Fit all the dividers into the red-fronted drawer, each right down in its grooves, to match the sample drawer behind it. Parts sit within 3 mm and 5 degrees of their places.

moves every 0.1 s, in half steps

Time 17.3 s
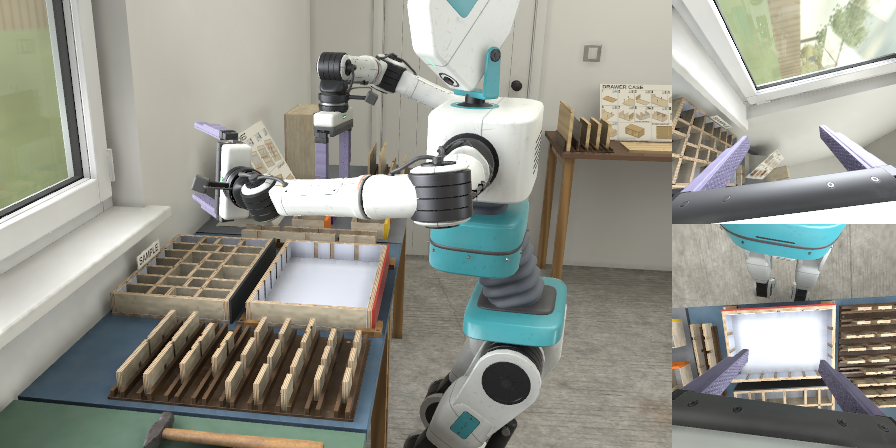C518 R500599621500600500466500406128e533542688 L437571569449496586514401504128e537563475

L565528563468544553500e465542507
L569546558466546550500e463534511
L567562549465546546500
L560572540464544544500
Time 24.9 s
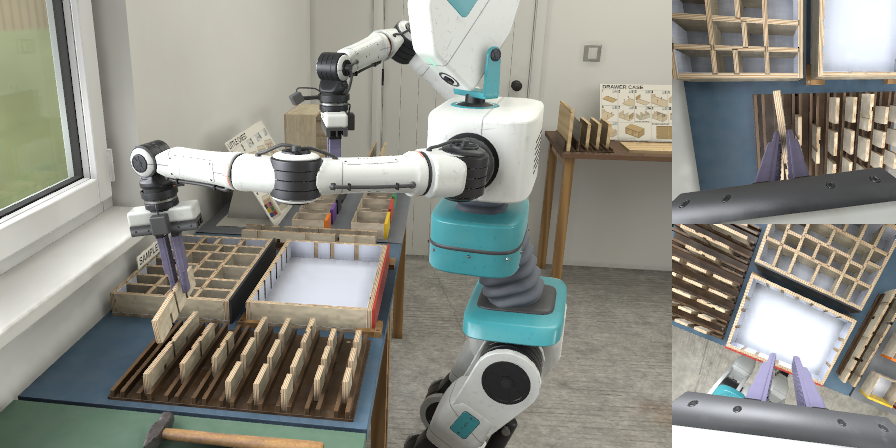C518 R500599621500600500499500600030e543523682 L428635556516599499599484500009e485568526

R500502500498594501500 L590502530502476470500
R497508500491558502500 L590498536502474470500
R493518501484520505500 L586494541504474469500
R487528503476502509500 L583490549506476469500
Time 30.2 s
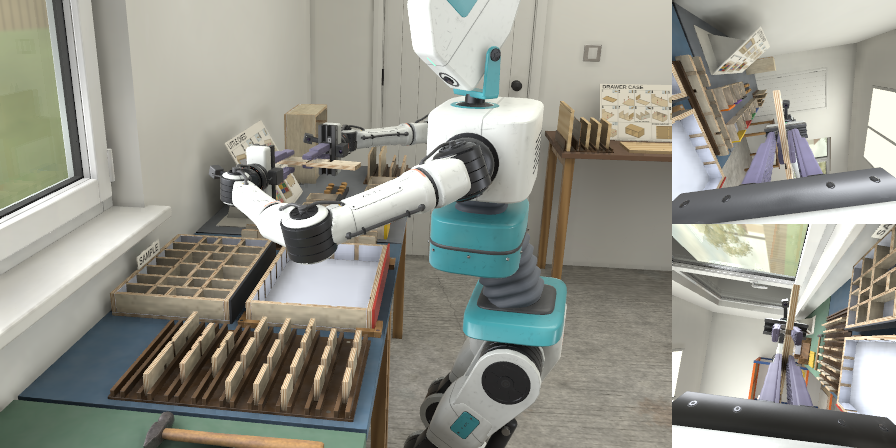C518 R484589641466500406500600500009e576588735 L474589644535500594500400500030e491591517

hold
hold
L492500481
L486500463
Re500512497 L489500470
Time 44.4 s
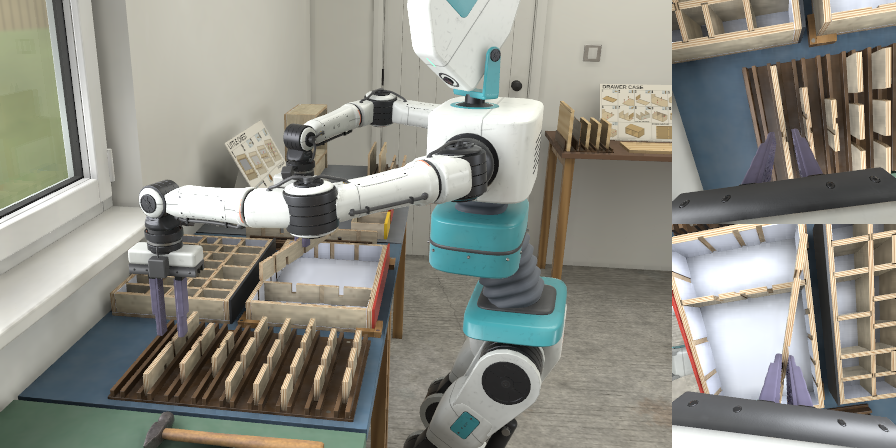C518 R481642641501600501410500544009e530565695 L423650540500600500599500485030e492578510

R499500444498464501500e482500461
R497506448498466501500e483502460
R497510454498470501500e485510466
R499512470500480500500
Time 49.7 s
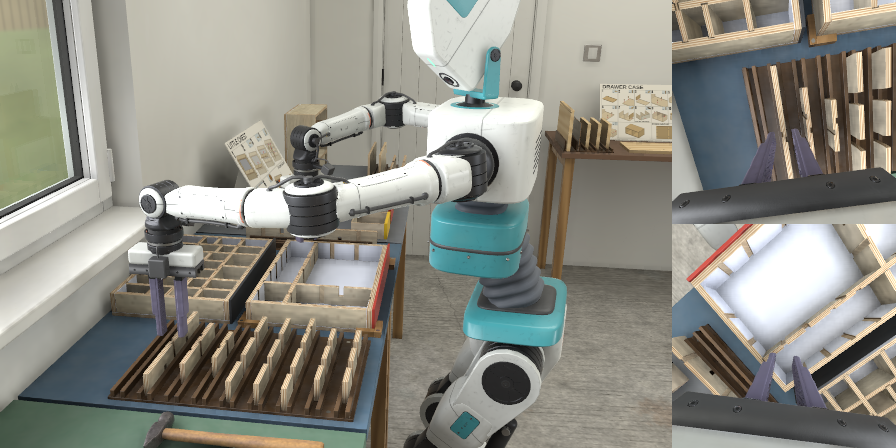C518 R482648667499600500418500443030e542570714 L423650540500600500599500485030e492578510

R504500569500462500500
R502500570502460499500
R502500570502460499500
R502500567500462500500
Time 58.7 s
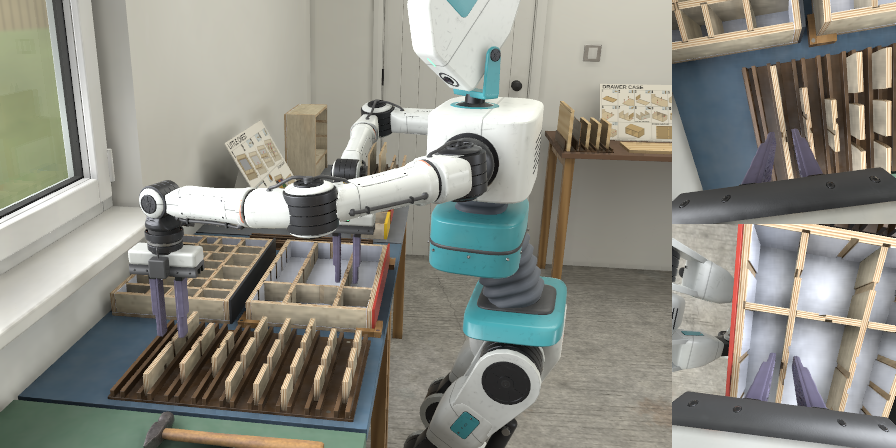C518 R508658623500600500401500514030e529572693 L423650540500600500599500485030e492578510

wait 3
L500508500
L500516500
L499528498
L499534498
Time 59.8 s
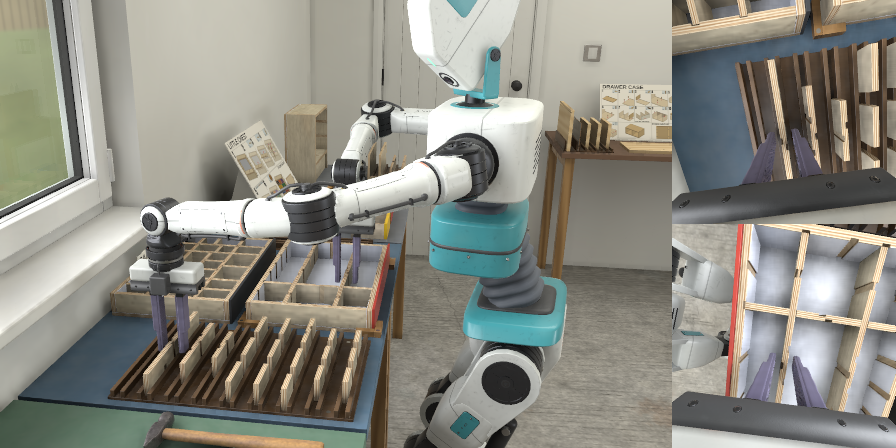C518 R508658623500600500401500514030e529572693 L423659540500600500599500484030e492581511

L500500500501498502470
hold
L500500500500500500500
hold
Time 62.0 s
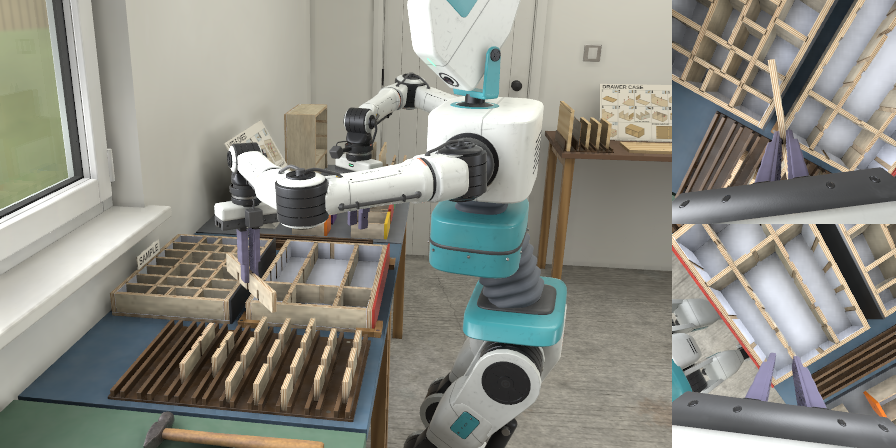C518 R515634658500600500439500579030e552558722 L457642588499600500585501553009e488576518

R515476560502538499500 L565500589502460499500e480498555
R513476561502538499500 L564500590502460499500
R515478560500538500500 L564500590500462500500
R515478560500538500500 L565500589500462500500
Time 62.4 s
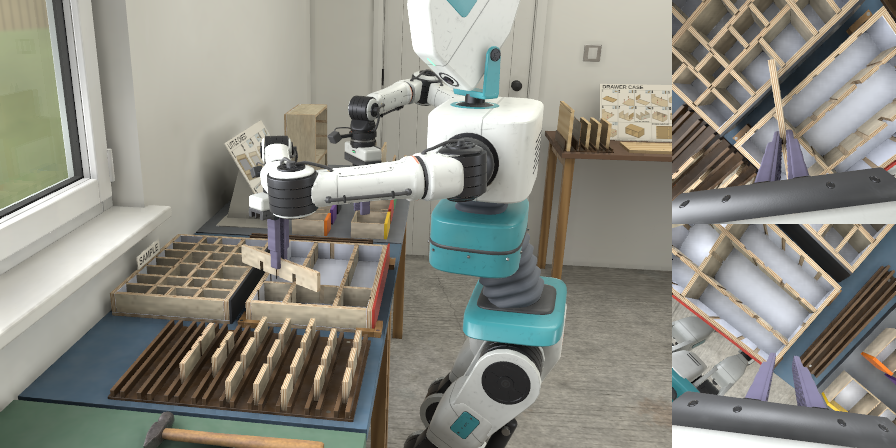C518 R518629672500600500465500594030e564556729 L471642608500600499566501575009e483576532

R515476560502538499500 L565500589502460499500
R515476560502538499500 L564500590502460499500
R513476561500538500500 L564500590500462500500
R513478561500538500500 L564500590501462502500
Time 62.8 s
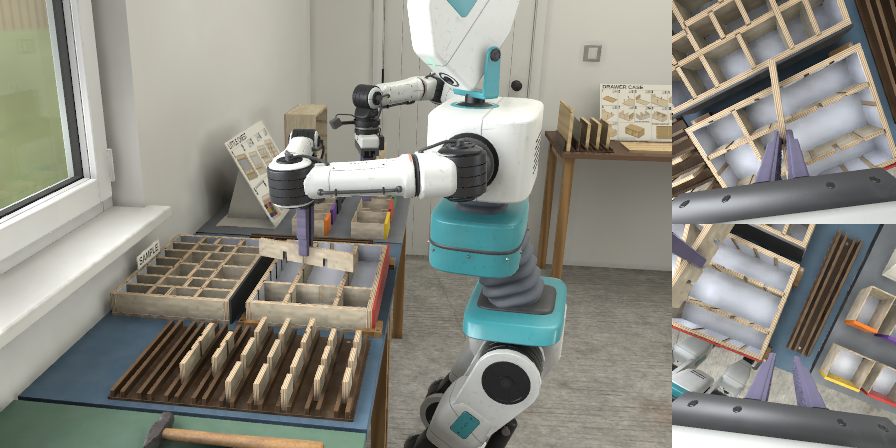C518 R521624683500600500490500600030e576556735 L483642626500600499544501590009e481578551

R515476560502538499500 L563500588503462500500
R515476560502538499500 L560504582502464499500
R515478560500538500500 L548510564500472500500
R515478560500538500500e543500506 L530514540501482502500
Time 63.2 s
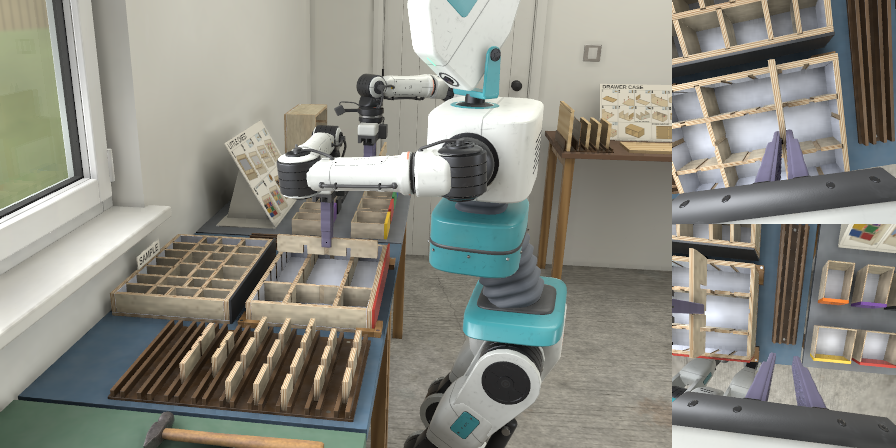C518 R524618699500600499524501597030e587558738 L497643645500600499517501599009e484579570

R513476558502538499500e539496504 L512510518503492500500
R512474560502538499500 L504504505502498499500
R515476560502538499500
R515478560502538499500
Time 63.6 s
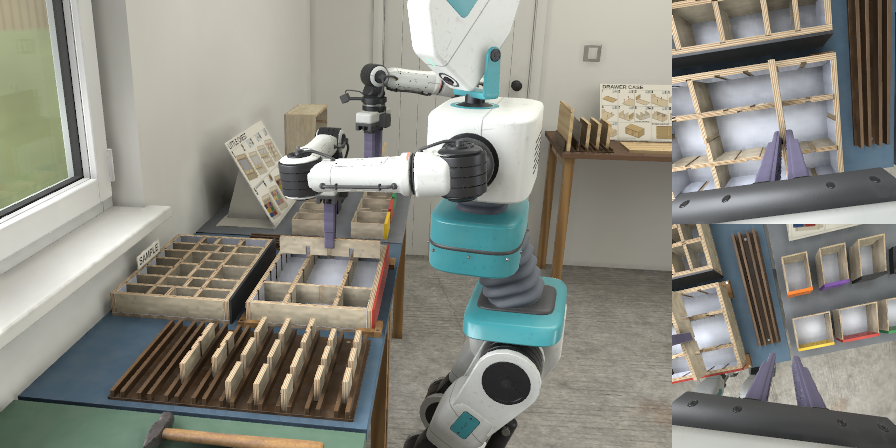C518 R527613712500600500551500586030e595558739 L498644646500600500515500599009e485580572

R513476561500538500500
R513478558500536500500
R512482547502530499500
R508486532502522499500
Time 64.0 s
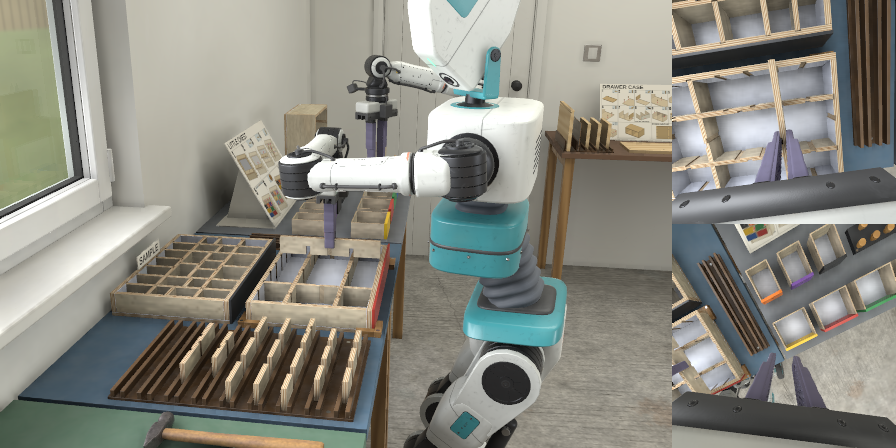C518 R530608724500600499571500570030e601559739 L498644646500600500515500599009e485580572

R504492518
R501498507503502500500
hold
R499500498500500500500
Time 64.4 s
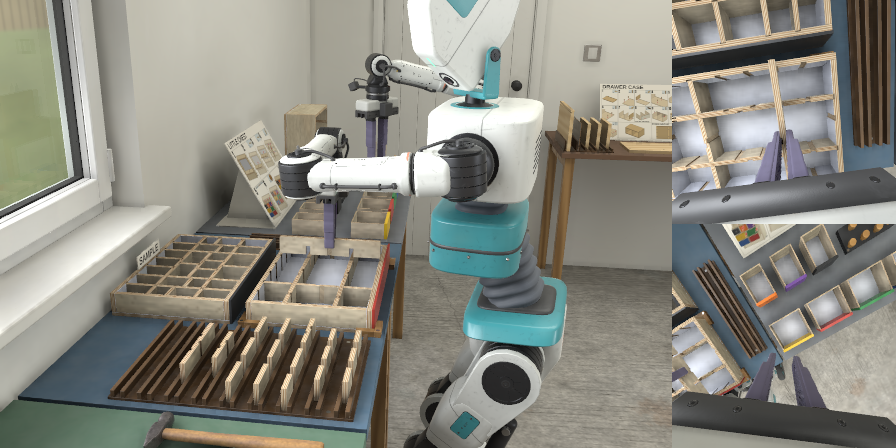C518 R530607725500600500573500568030e601559739 L498644646500600500515500599009e485580572

hold
hold
L498504501
L500508503
L501516502
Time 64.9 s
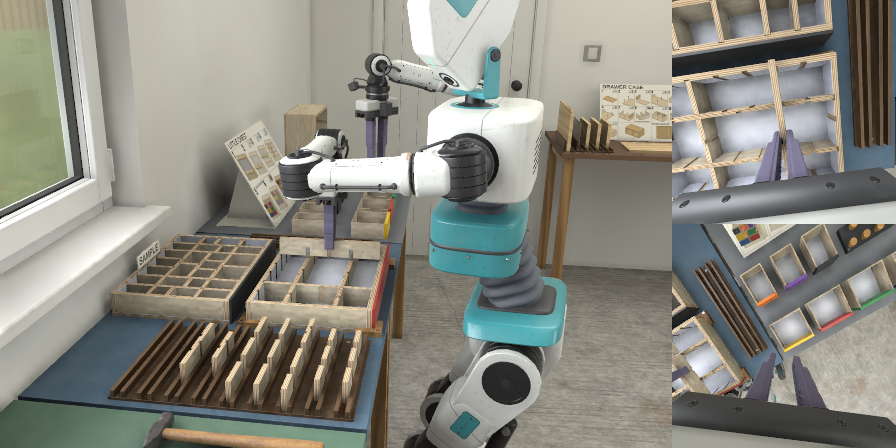C518 R530608725500600500573500568030e601559739 L498646646500600500515500599009e485580572

L500520500
L500514500
hold
hold
hold
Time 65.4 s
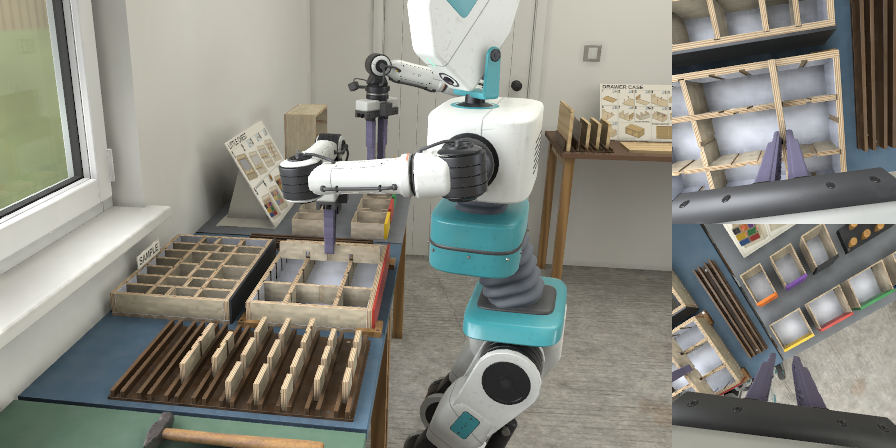C518 R530608725500600500573500568030e601559739 L498648646500600500515500599009e485582572

L500510500
L500520500
L500524500
L499522498
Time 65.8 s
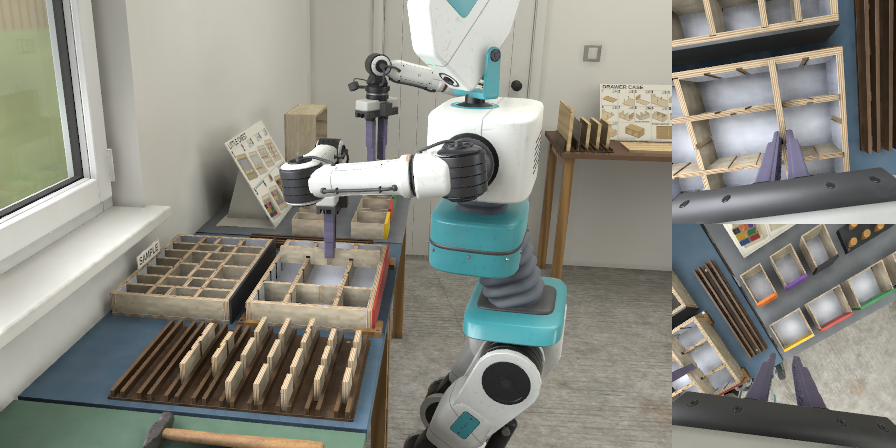C518 R530608725500600500573500568030e601559739 L498652646500600500515500599009e485583572

L500514500
hold
L500500500
hold
L500502500
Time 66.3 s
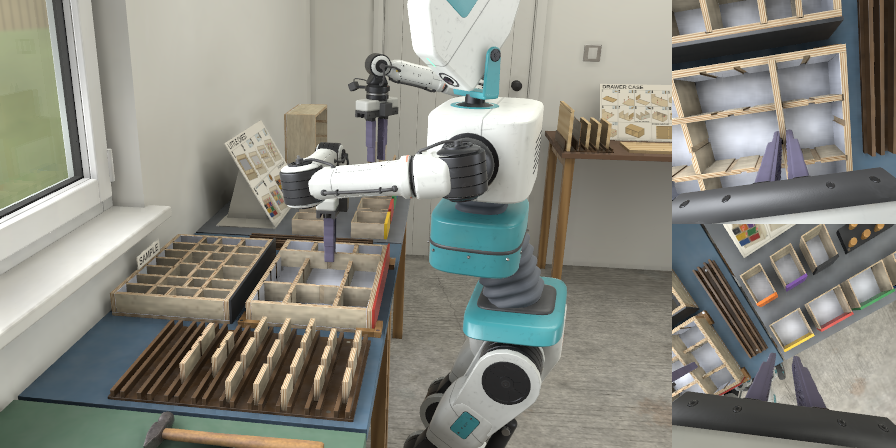C518 R530608725500600500573500568030e601559739 L498654646500600500515500599009e485584572

L500516500
L500530500
L500522500
L500508500
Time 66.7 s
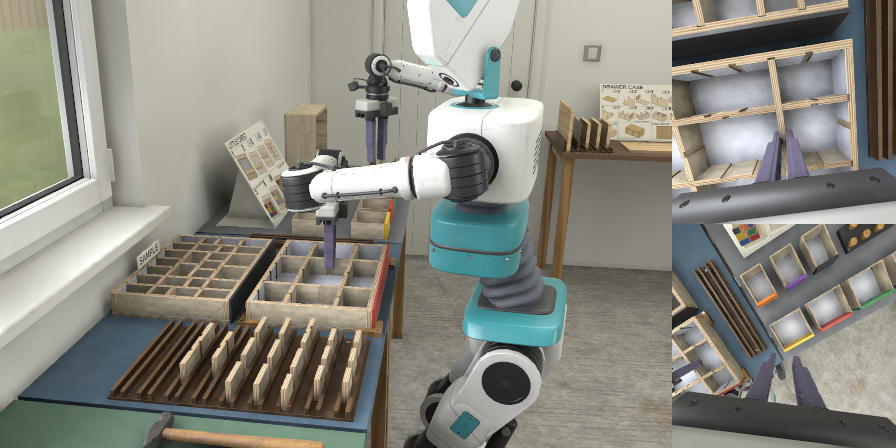C518 R530607725500600500573500568030e601559739 L498658646500600500515500599009e486586572

hold
hold
L500502500500500500521
hold
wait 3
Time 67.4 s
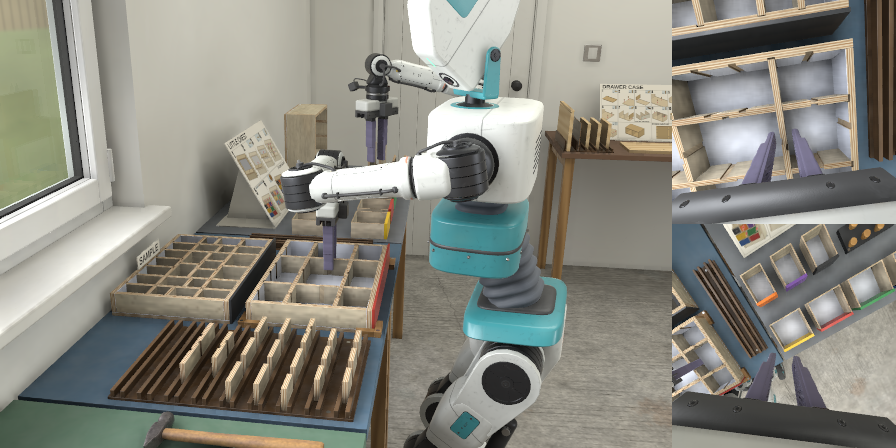C518 R530608725500600500573500568030e601559739 L497658646500600500515500599030e486587572

hold
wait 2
L500480500
L498458497500498500500
L488450479500492500500
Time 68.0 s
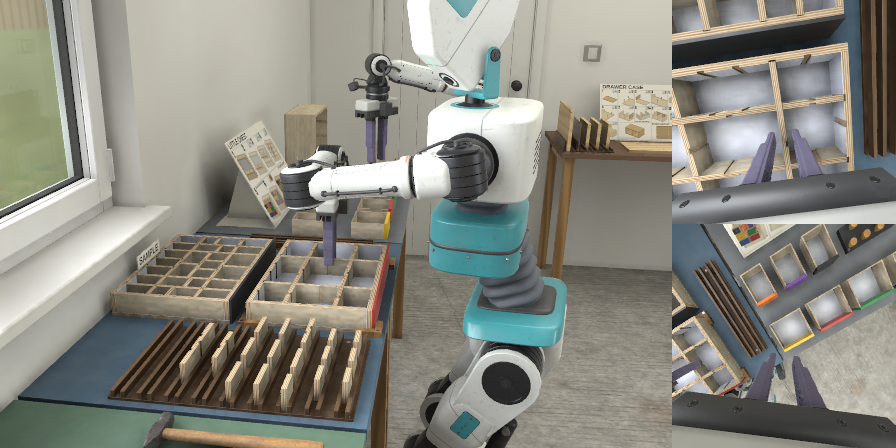C518 R530608725500600500573500568030e601559739 L498655646500600500515500599030e485584572

L475456459500482500500
L461474434500472500500
L451492416500466500500
L448500409499462498500
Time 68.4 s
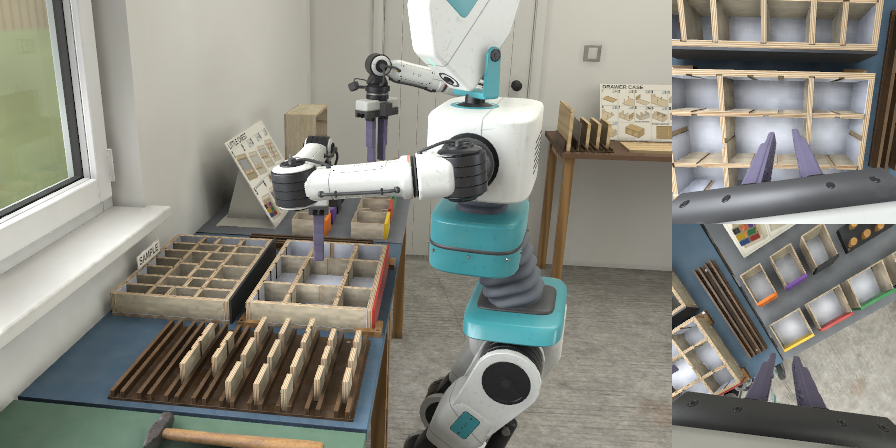C518 R530608725500600500573500568030e601559739 L489647632499600501495499600030e482581557

L446502410499462498500e495492407
L446502410499462498500
L445500408497462500500
L445500408497462500500
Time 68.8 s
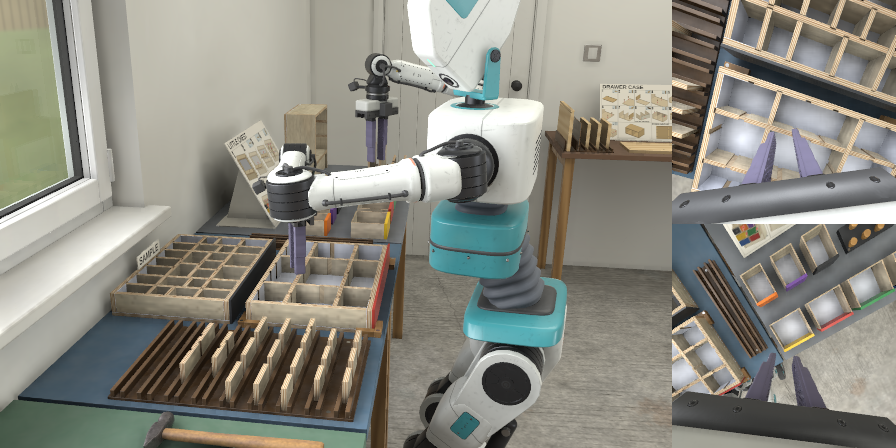C518 R530608725500600500573500568030e601560739 L478648612500600500465500594030e482580537

L448500409500462500500
L448500409500462500500
L445500408498462501500
L445500408497462500500
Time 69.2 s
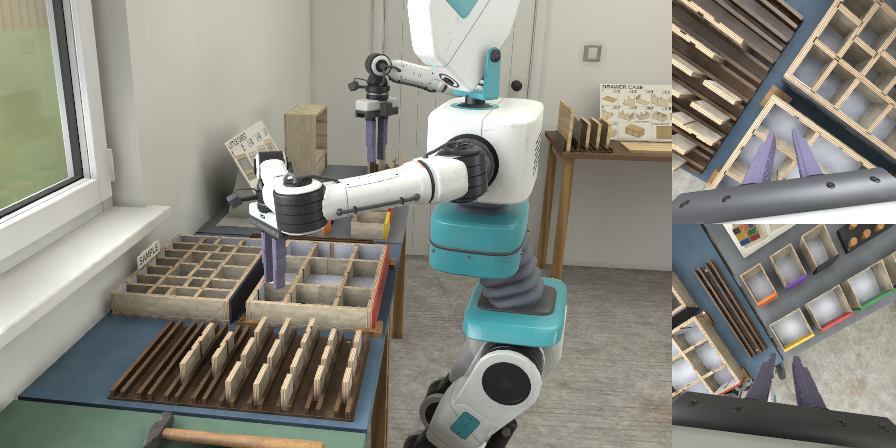C518 R530607725500600500573500568030e601560739 L466648591500600501439499580030e488580519

L445500408499462498500
L446500410500462500500
L446500410498462501500
L446500410498462501500e524488460
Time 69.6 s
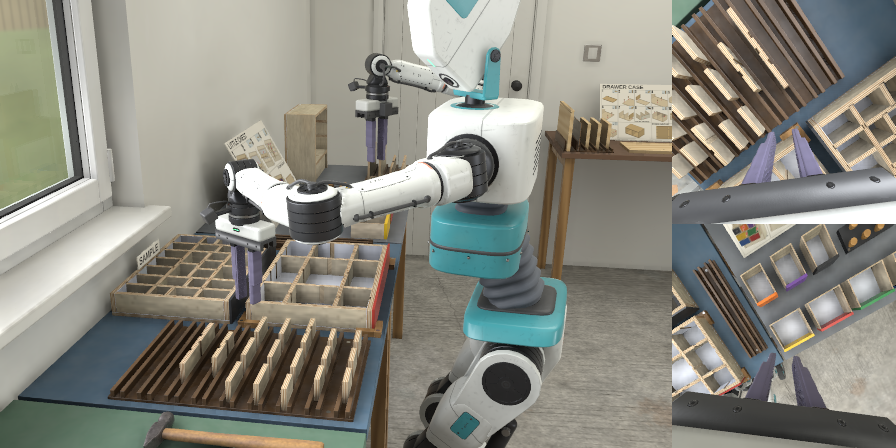C518 R530608725500600500573500568030e601560739 L456647573500600501421500561030e494579507

L446500410498462501500
L445500408498462501500
L446502410500462500500
L449506413500464500500
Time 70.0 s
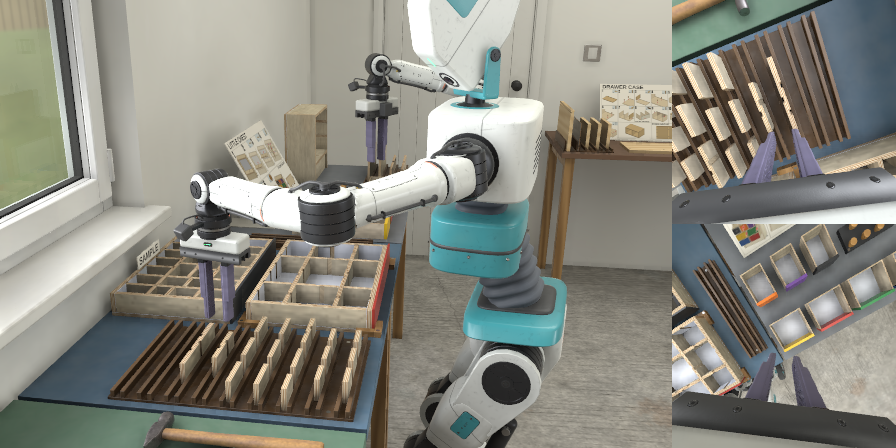C518 R530608725500600500573500568030e601559739 L442648550500600501405500532030e499578500

L453510422498468501500
L470512450498480501500
L487512477498492501500
L495508494
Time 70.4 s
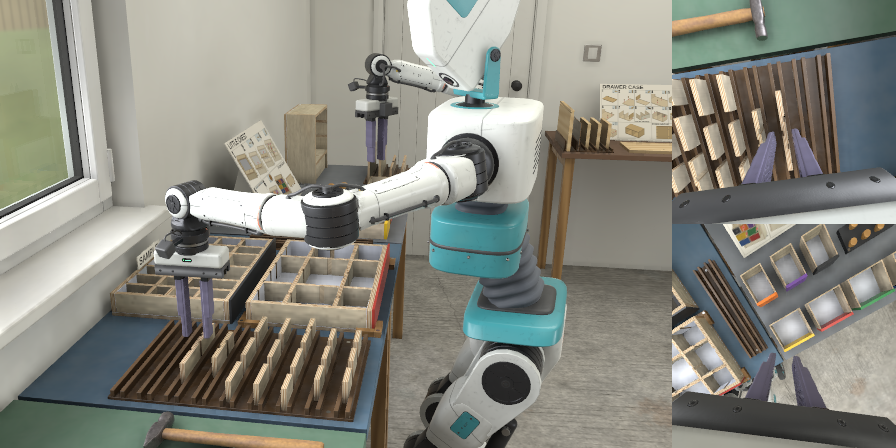C518 R530608725500600500573500568030e601559739 L436650538500600500401500516030e500578499

hold
hold
hold
L500508500
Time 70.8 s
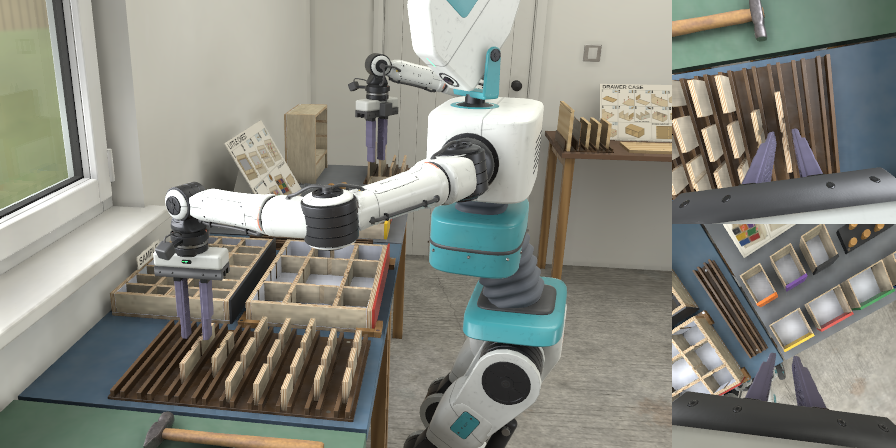C518 R530608725500600500573500568030e601559739 L435650538500600500401500516030e500578499

L501516502500498500500
L501528502
L500534503
L498528501
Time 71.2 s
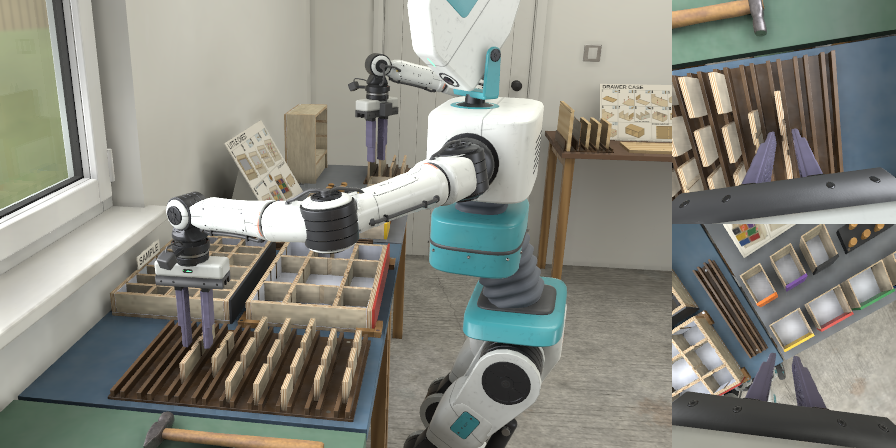C518 R530608725500600500573500568030e601559739 L435656538500600500401500515030e499580500

L500520500
hold
hold
L500500500500500500470
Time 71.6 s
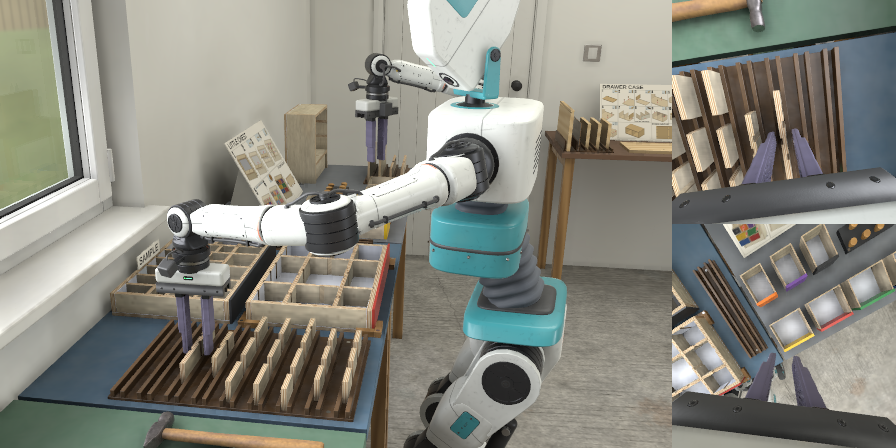C518 R530608725500600500573500568030e601559739 L435659538500600500401500515030e499581500

hold
hold
hold
hold
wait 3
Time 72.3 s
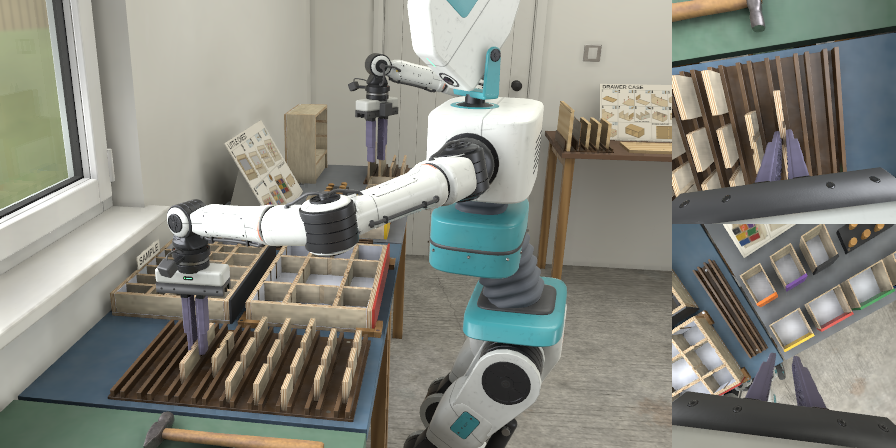C518 R530608725500600500573500568030e601559739 L435659538500600500401500515009e499581500

L500476500
L501448502
L502428503500504500500
L506424508500508500500
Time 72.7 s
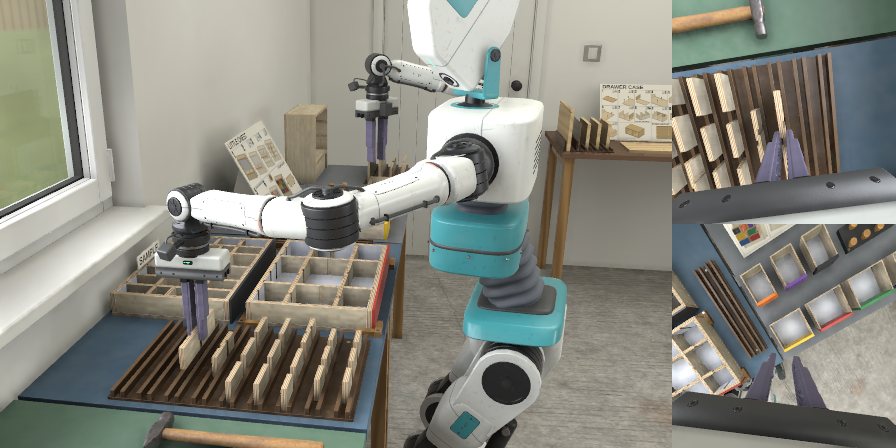C518 R530608725500600500573500568030e601559739 L436651539500600500401500515009e500578499

L513446520500520500500
L521478529499532498500
L523496535499536498500e498490501
L524500537500538500500e500490500
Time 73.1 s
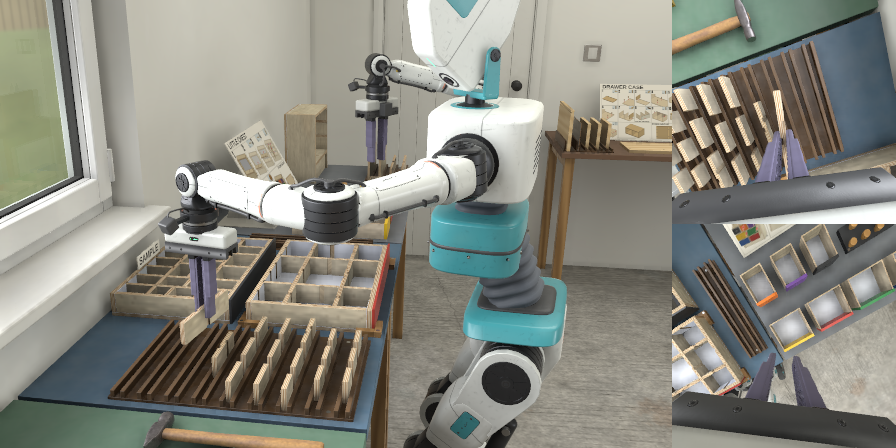C518 R530608725500600500573500568030e601560739 L440642545500600499407500536009e499576499

L526500536502538499500e500498500
Re502494499 L526500536502538499500e498504507
L524500537500538500500
L524500537500538500500
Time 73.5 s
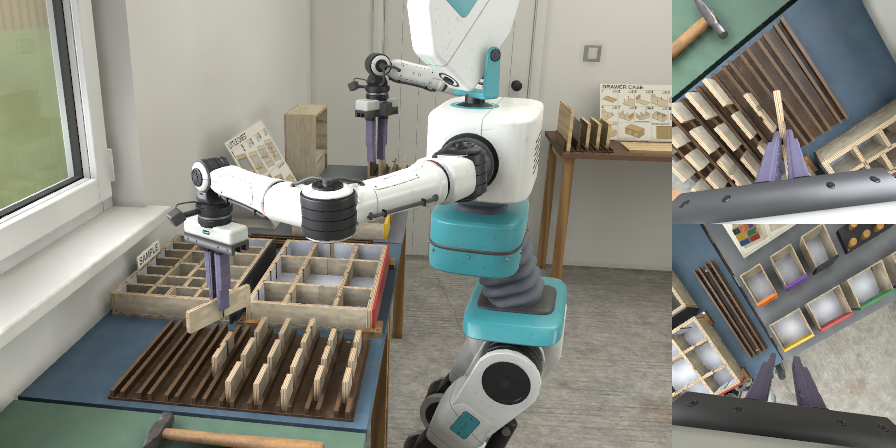C518 R530607725500600500573500568030e601559739 L445642553500600500422500562009e499576500

L527500537502538499500
L527500537502538499500
L526500536500536500500
L526500536500536500500
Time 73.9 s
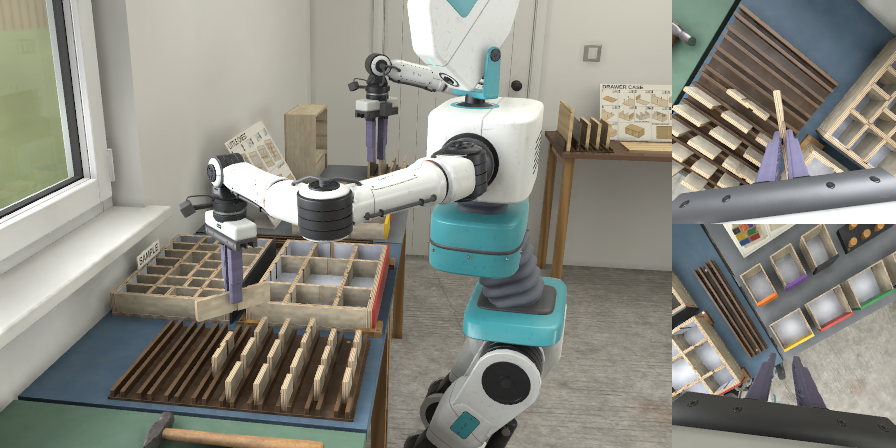C518 R530608725500600500573500568030e601559739 L450642560500600500440500580009e497576502

L526500536500538500500
L524500537500538500500
L524500537502538499500
L526500536500538497500
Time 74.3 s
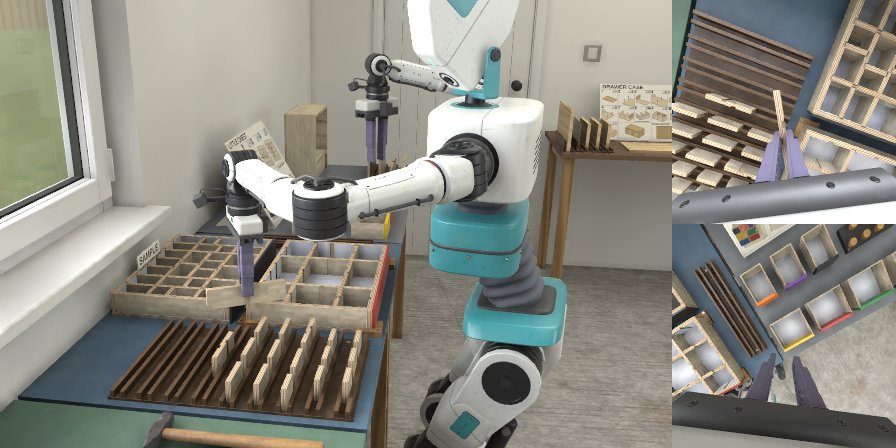C518 R530608725500600500573500568030e601559739 L456642569500600500470500595009e495577505

L526500536500538500500
L524500537500538500500
L526500536500538500500
L526500536500538500500e488492520
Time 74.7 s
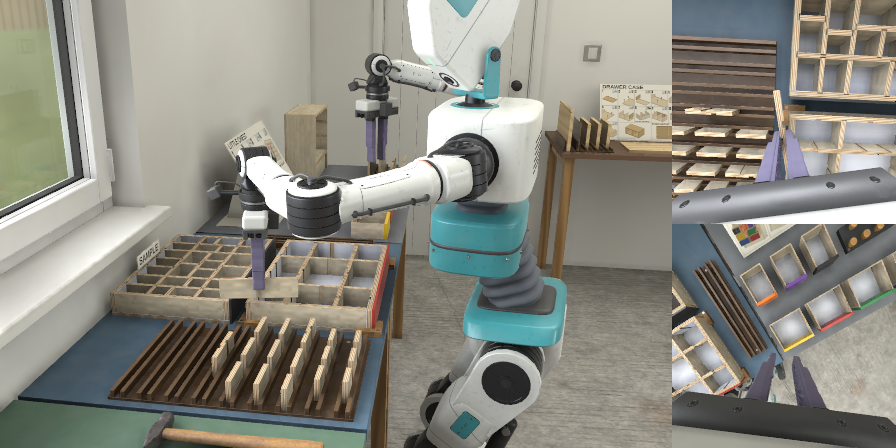C518 R530608725500600500573500568030e601559739 L462642577500600500499500600009e493577509

L526500536500538500500
L524498537502536499500
L524500537502538499500
L527500537500538500500
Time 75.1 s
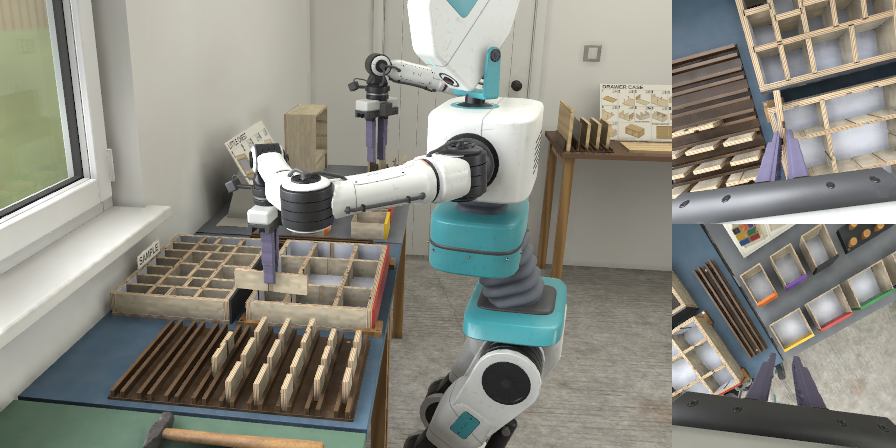C518 R530608725500600500573500568030e601559739 L467642586500600500529500596009e490577514

L526500536500538500500
L524500537500538500500
L524500537500538500500
L526500536500538500500
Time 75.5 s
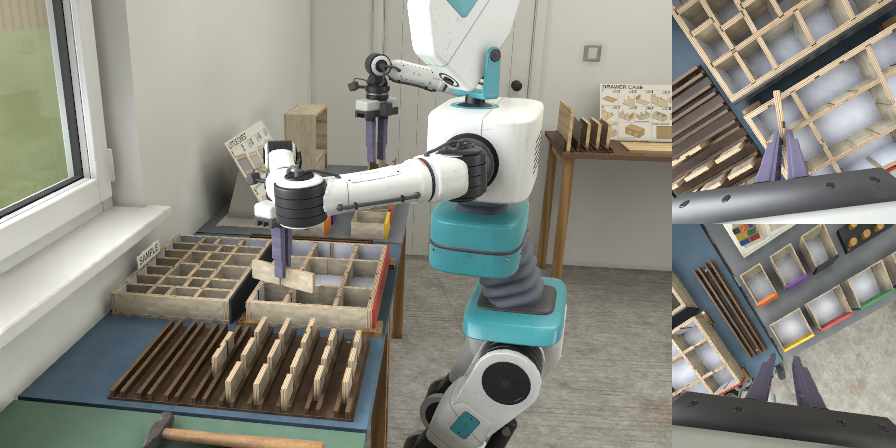C518 R530608725500600500573500568030e601559739 L473642594500600500556500583009e487577520

L526500536502536499500
L526500536502536499500
L524500537500538500500
L524498537501538502500
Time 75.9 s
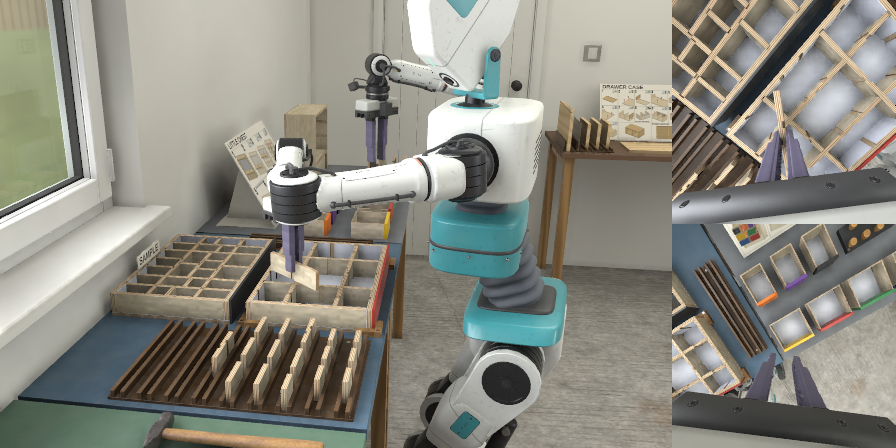C518 R530608725500600500573500568030e601559739 L478642601500600500575500567009e484577527

L526498536501538502500
L526500536502538499500
L524500537502538499500
L526500538500538500500
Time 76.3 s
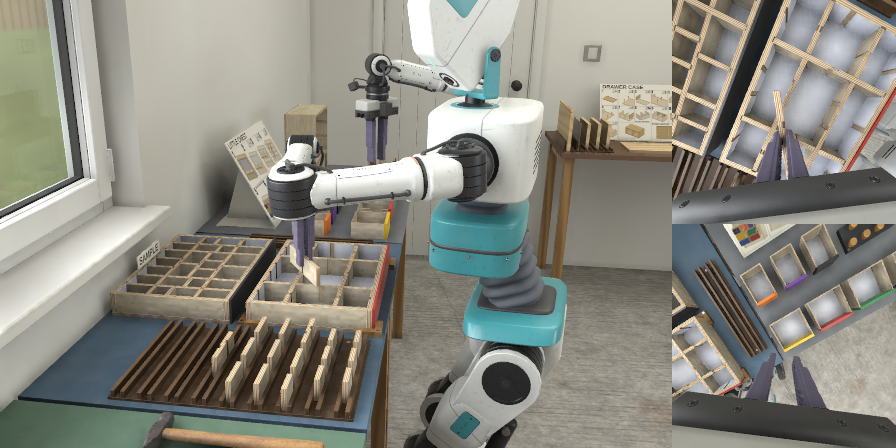C518 R530608725500600500573500568030e601559739 L483642609500600501591500542009e483578535

L526500536500538500500
L526500536500538500500
L526500536500538500500
L524500537500536500500
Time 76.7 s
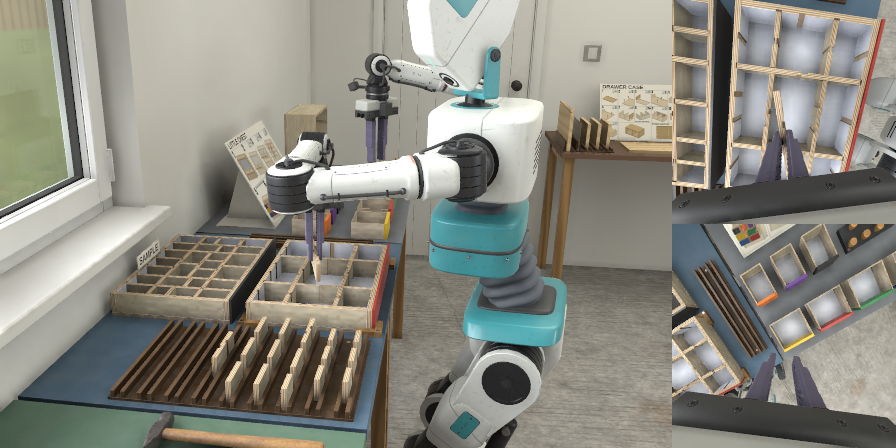C518 R530608725500600500573500568030e601559739 L490642619500600500600500509009e481578544

L523504535500534500500
L521510529500532500500
L515512519502522499500
L507512509503510500500
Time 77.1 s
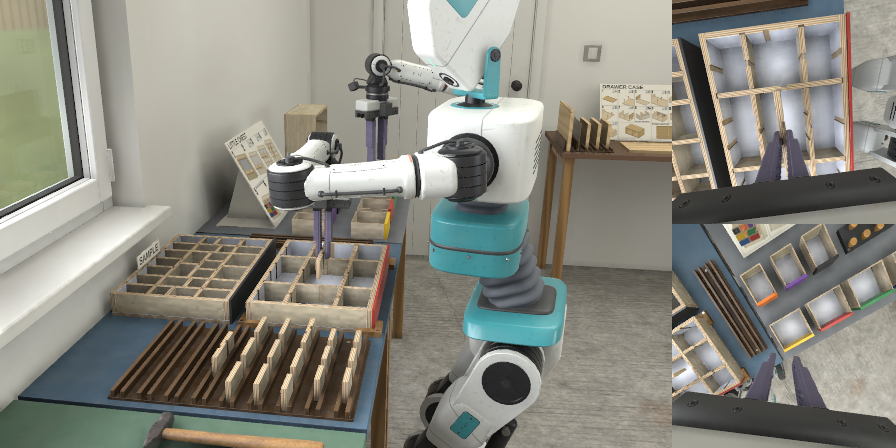C518 R530608725500600500573500568030e601559739 L494643625500600500599500487009e481579551

hold
L500502500500500500500
hold
hold
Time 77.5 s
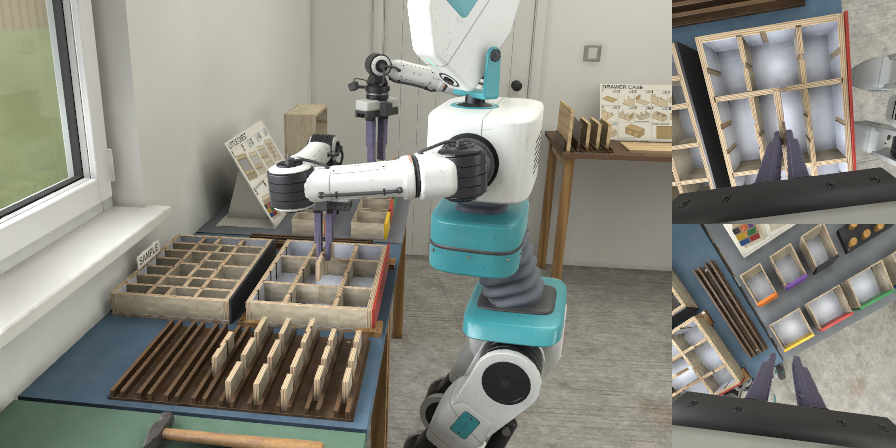C518 R530608725500600500573500568030e601559739 L494645625500600501599500485009e481579551

L500502500
L500508500
L500516500
L500518500
